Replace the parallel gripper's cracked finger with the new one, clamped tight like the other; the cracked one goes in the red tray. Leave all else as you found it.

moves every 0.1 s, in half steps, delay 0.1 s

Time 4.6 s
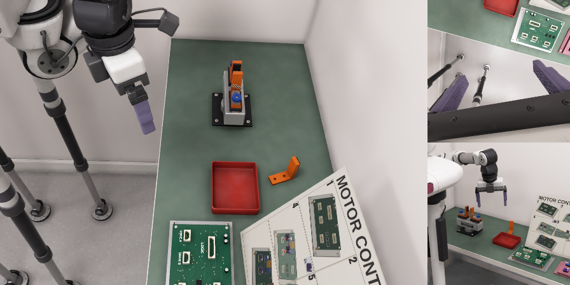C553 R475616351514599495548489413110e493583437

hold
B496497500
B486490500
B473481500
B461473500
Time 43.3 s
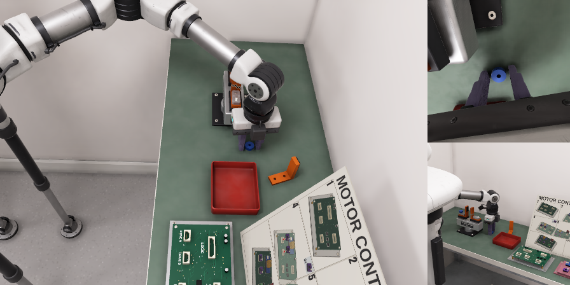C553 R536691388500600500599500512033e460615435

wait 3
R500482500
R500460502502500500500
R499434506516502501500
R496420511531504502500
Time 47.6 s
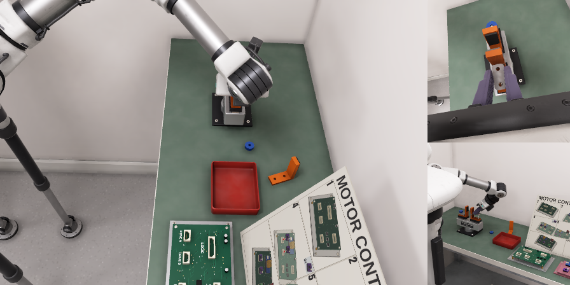C553 R525657409501574567600500499019e458587425

R442510449493556504500e458518562
R442536447493568504500e461536566
R451562453496574501500e464542561
R462576457502574498500e471556557
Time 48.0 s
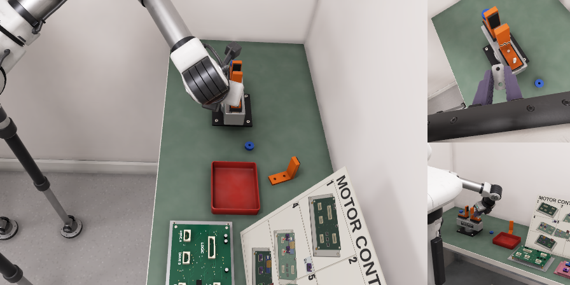C553 R515658400523577560593500463019e450590436

R472588465505570497500e478564550
R480594472505562495500e483556536
R488588482505544497500
R492574490503524497500
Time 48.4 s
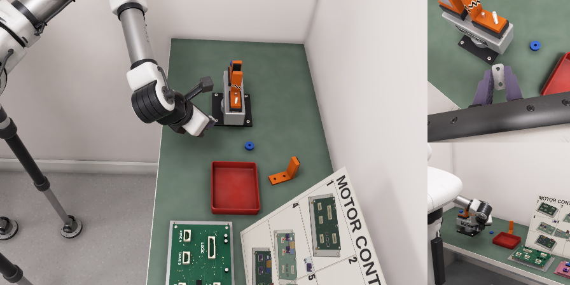C553 R508674392551574544565500424019e445601445

R497558497
R500544500
R500534500
R500526500
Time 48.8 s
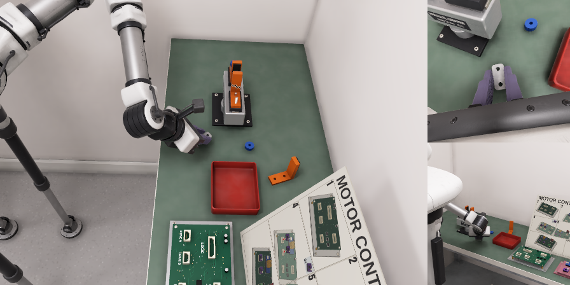C553 R507687391556573539557500418019e447607446

R500516500
hold
hold
R500500500
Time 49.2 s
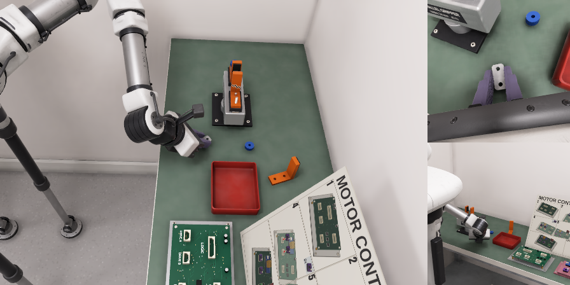C553 R507690391556573539557500418019e448610446

hold
hold
hold
R500500500500500500513
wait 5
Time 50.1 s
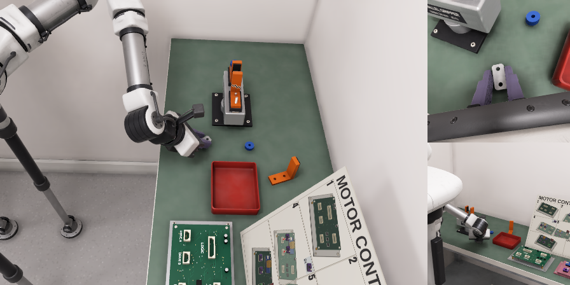C553 R507690391556573539557500418028e448609446

hold
hold
R500482500500502500500
R501462504498504500500
R505434513498512502500
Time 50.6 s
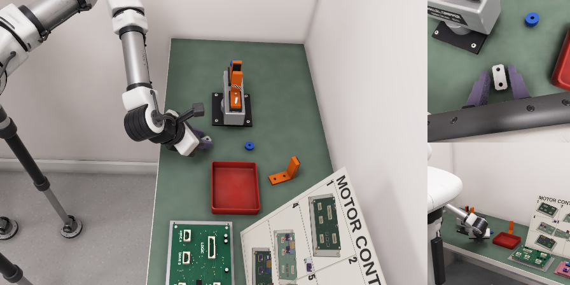C553 R507688391557573539556500417032e448609446

R508416527498524502495
R510406539498538502500e385460557
R514406548498546500493e362478564
R520408555498550500500e359510560
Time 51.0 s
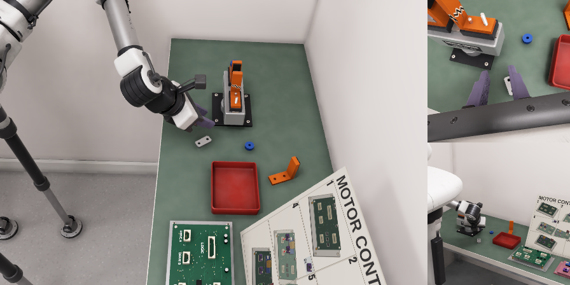C553 R509671397561574527540500408032e433599453

R523412559500550498500e370510544
R527420562499544496500
R534432562501536494500
R540458553501522496500
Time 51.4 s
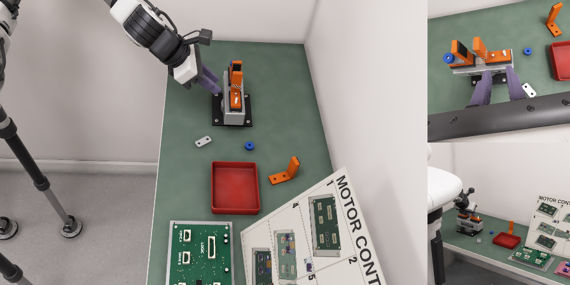C553 R513655407567574508512500401025e408599463

R541484540500512498500
R539510520
R535524509
R531532502
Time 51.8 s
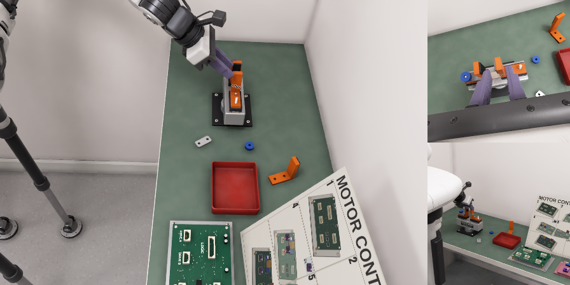C553 R522651415569572500501500400025e404601464

R529532500
R525526501
R520522500502500500483
R513514501
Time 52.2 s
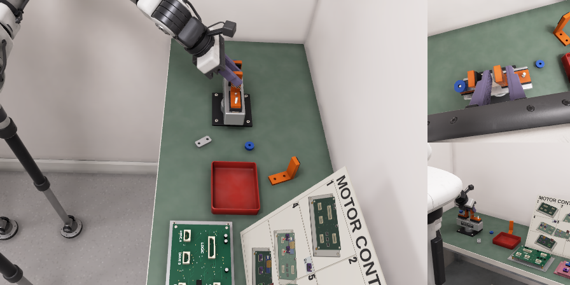C553 R527657415569572500501500400025e410605464

R504506499
hold
hold
hold
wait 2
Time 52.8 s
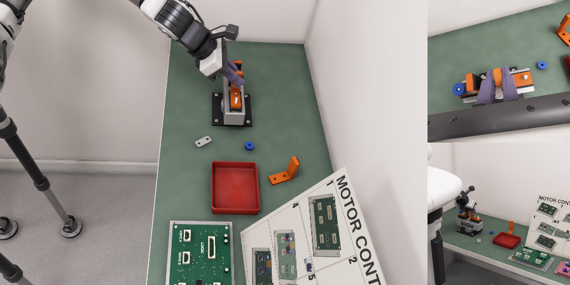C553 R529658416569572501501500400012e412606464

R500484500
R500466500
R498454500e492468493
R499452496e494468493
R500456480e504472491
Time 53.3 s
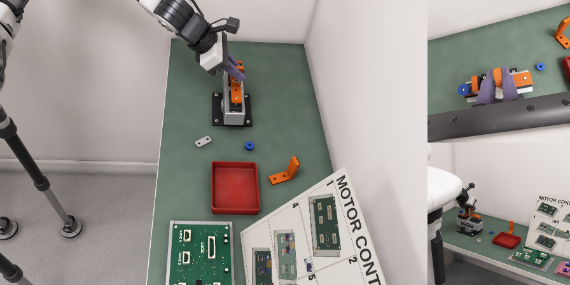C553 R528654416569572501501501400012e411602463

R501462457e519472486
R501484426
R502506405
R502528393
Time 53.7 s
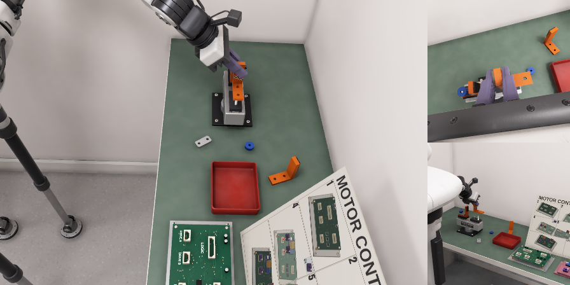C553 R528646408569572501501500400012e415597460

R502540393
R500548396
R501554400
R500558404
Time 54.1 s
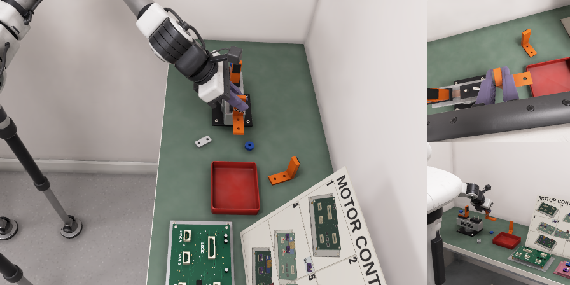C553 R528653387569572501501500400012e430598455

R501560410e581528456
R500556422e570526456
R499552439e557526461
R499540457
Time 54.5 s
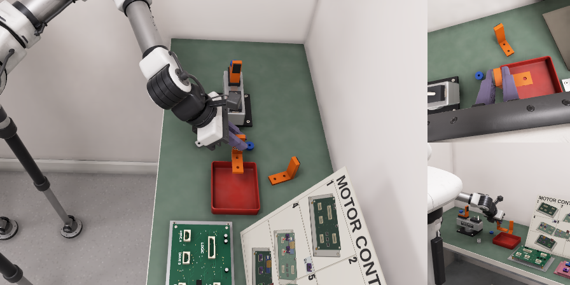C553 R528665368569572501501500400012e446603446

R500528473
R499514488
hold
R500500500
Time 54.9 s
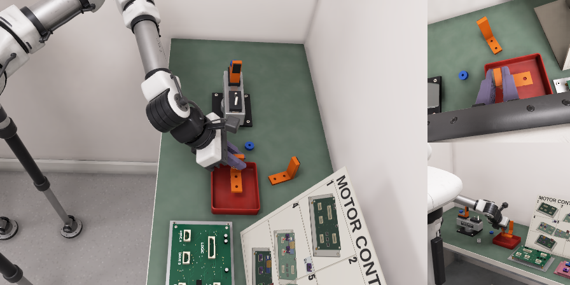C553 R528671362569572501501500400012e452607442

hold
hold
R500514500
R500526500
R500536500
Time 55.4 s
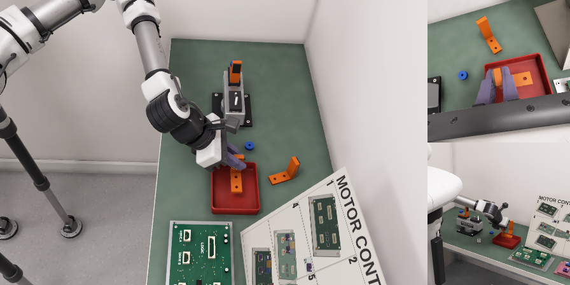C553 R528672362569572501501500400012e452608442

R500536500
R500534500
R498530500500500502500
R498518500
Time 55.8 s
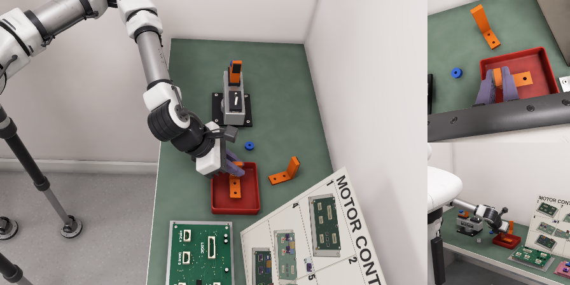C553 R528679362569572501501500400012e453613442

hold
hold
R500500500500500500500
hold
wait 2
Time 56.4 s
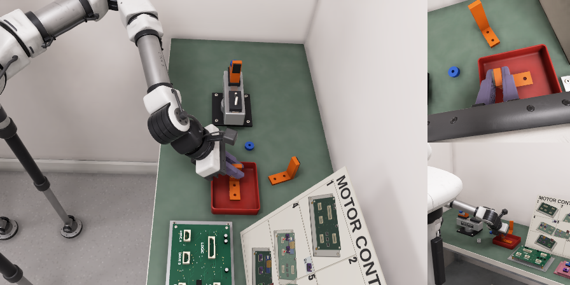C553 R528681362569572501501500400012e453614442

R500500500500500500516
hold
hold
hold
hold
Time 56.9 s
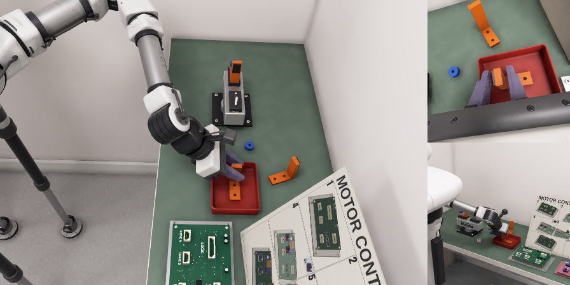C553 R528681362569572501501500400028e454614442

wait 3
R500486500500500502500
R500468500
R504450501500498500500
R515444503500494500509
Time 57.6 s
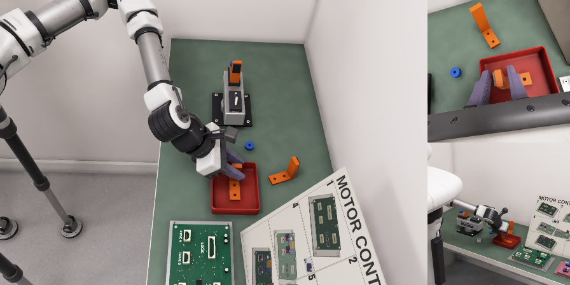C553 R528678362568573501501500400028e453612442

R544442507502484500500
R576448510502472498516e536472456
R597462516501462496500
R604480519501460494500
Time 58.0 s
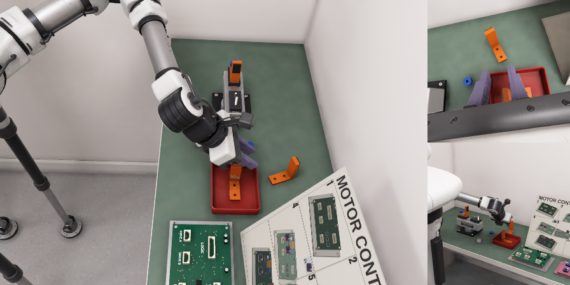C553 R536667363568572508512500401035e456607438

R594500517503468493500
R577514514501476496500
R552522512
R532522507500496498500
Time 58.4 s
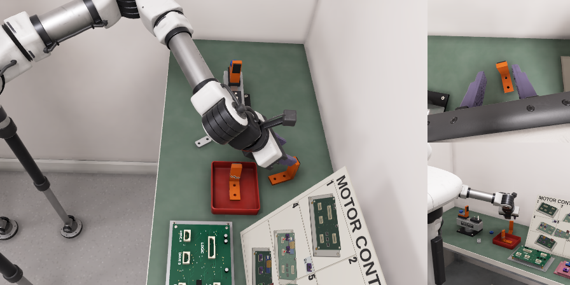C553 R555666366567570524534500406044e465609426

R513516503502500498500
hold
hold
hold
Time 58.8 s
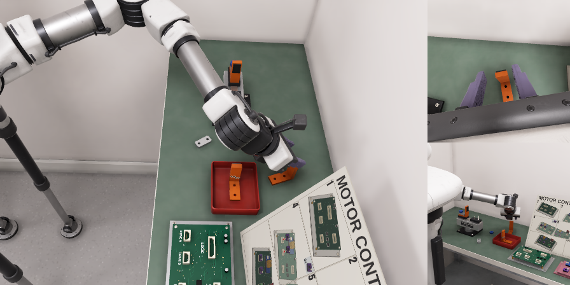C553 R559669367567570526536500407044e467611424

hold
R507516503
R511532504
R515544503
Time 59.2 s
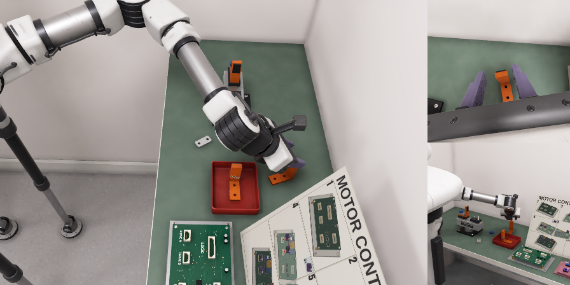C553 R559669367567569526536500407044e467612424

R515544503
R513540503
R509530502
R504518501500502500500
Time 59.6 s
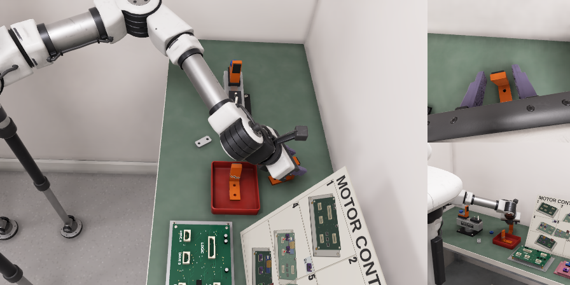C553 R563679368567570526536500407044e469617423

hold
hold
R500500500500500500472
hold
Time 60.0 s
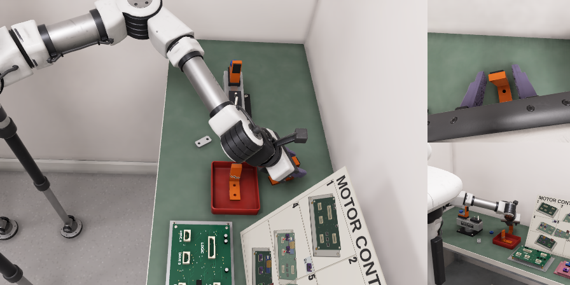C553 R563680368567570525535500406044e469618423

hold
hold
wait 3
R500498500500500500490
hold
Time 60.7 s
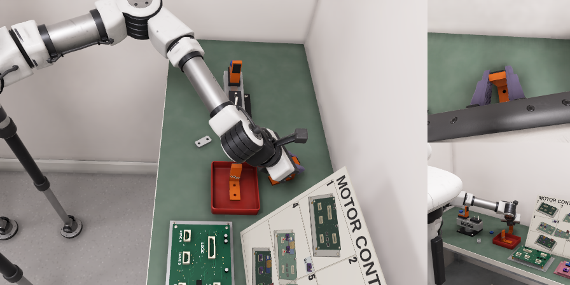C553 R563680368567570525535500406023e469618423

hold
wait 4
R498480500
R495456505498496500500
R483428524497480503500e489454506
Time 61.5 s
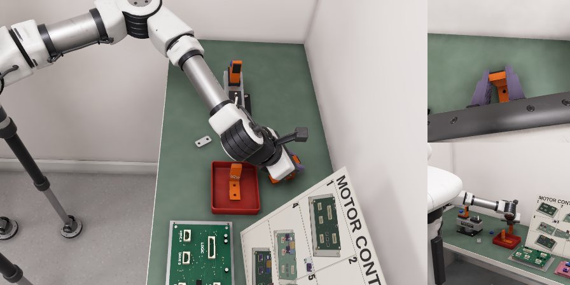C553 R563679368567570525535500406023e469618423

R467416546493462508500
R453412565492446510500
R443420578492434512500
R438428583496426509500
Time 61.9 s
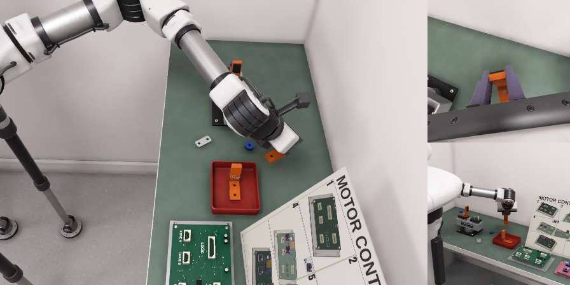C553 R556662378555574539559498419023e466608424

R434434586499422506500
R431440588505422503500
R429444591508422500500e487456497
R426450593512428499500e478448503
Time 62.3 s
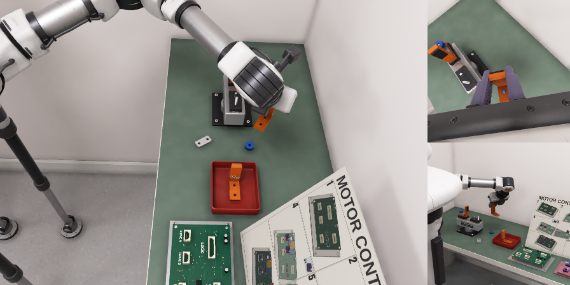C553 R543649395526576560591500460023e464601425

R424456596514436497500e472456514
R431478588512454498500
R442500576508470498500
R464524551
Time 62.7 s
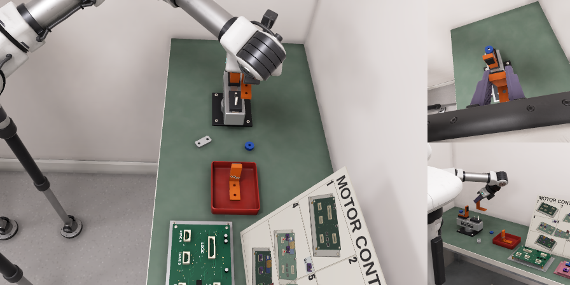C553 R529642413503571571600500497023e459593428

R481534525
R495538507
R498530502e502502500
R500518500e501496496
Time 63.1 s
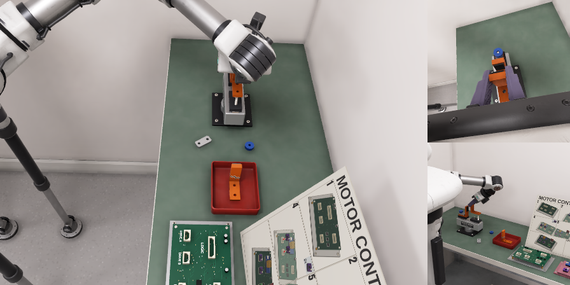C553 R526649418500570572600500500023e456595433

Re501494496
hold
hold
R500502500
R500504500500498500500
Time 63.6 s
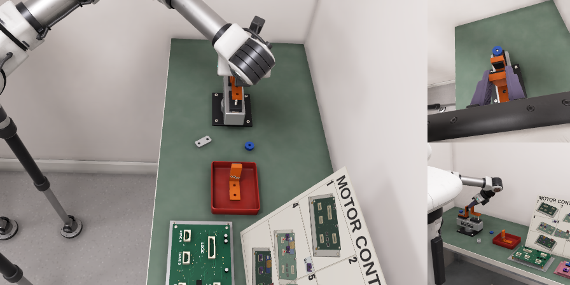C553 R526650418500570572600500500023e456594432

R500506500
R500510500
R500512500
R500512500
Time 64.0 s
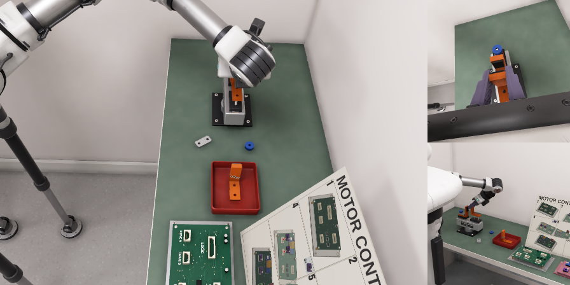C553 R526652418499570572600500501023e456595432

R500512500
R500512500
R500512500
R500512500
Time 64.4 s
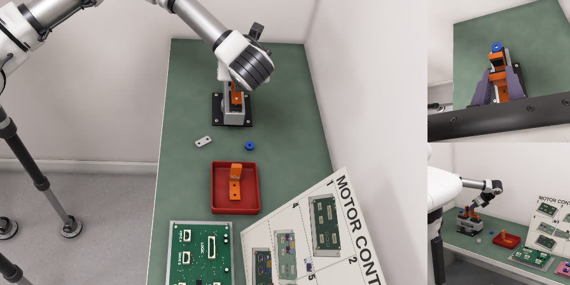C553 R526654418499570572600500501023e457596432

R500512500
R500512500
R500512500
R500512500
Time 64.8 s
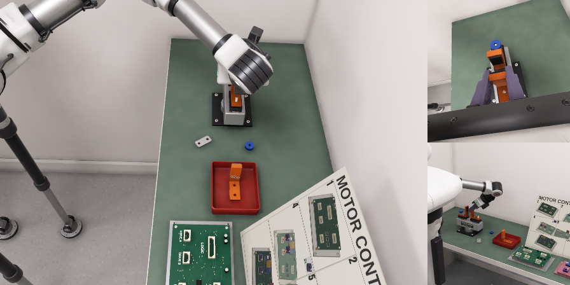C553 R526657418499570572600500501023e457598432

R500510500
R500506500
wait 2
R500500500
hold
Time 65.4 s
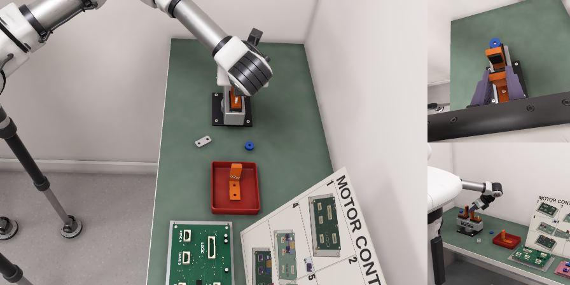C553 R526658418500570571600499501023e457598433

hold
hold
R500502500500500500514
hold
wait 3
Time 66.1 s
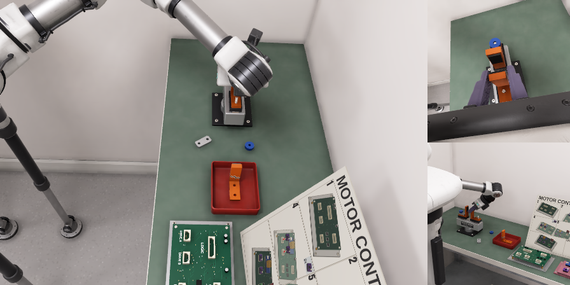C553 R526658418499570571600500501035e457598433

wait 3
R501484496
R500468490
R498456482500502500500
R493458475498506500500
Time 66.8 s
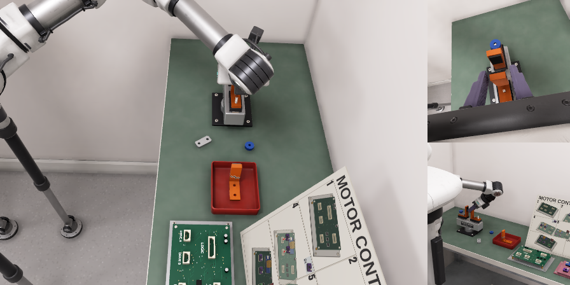C553 R526655417499570572600500501037e457597432

R478476462494518501500
R463502449493532504500
R453534441491550504500
R450554437491564504500
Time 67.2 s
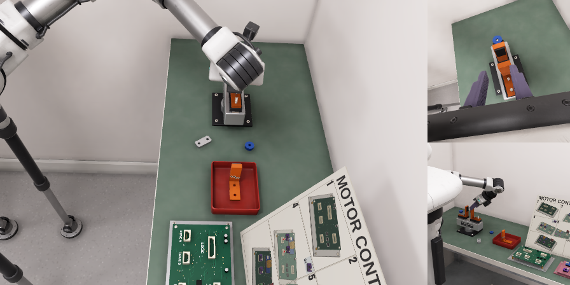C553 R521650410507572569599500489037e454593433

R453566442492572502500
R456568446494572501500
R459576449498570500500
R461582451502566498500
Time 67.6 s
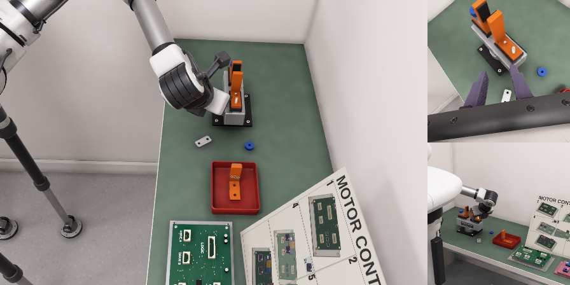C553 R512662398536575555584500445037e447594441

R469580460503550495500
R478572472502532498500
R491556488500516500500
R499540496500506500500
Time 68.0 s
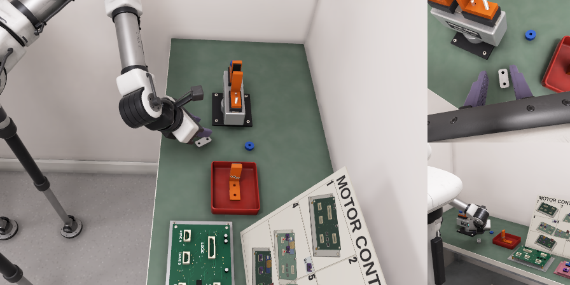C553 R505677390555573540559500419037e445600446

R502520502
hold
hold
hold
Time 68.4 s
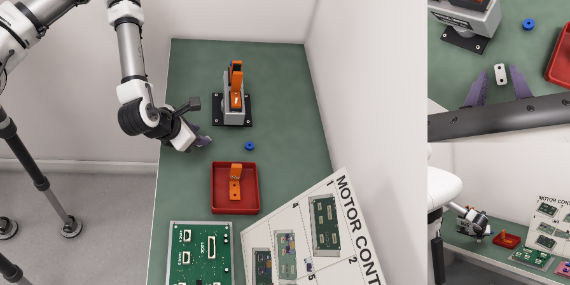C553 R505683389556573539557500418037e446604446

R505516505
R510530508
R512538508
R509530506
R505520505
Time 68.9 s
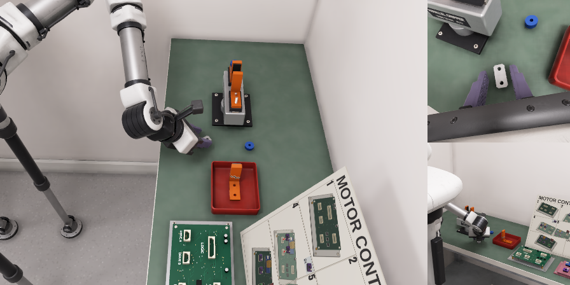C553 R507687391556573539557500418037e447607446

hold
hold
R500500500500500500477
hold
hold
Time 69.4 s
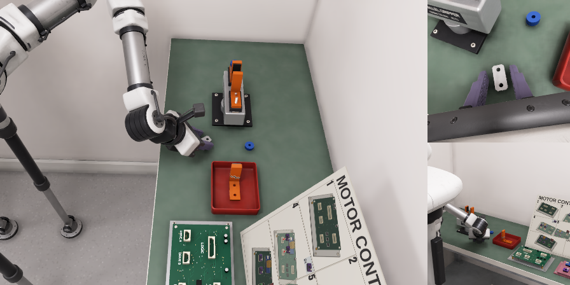C553 R508690391556573539557500418037e448608446

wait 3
R500500500500500500492
hold
hold
R500480500500500500504
R500458500498496500500
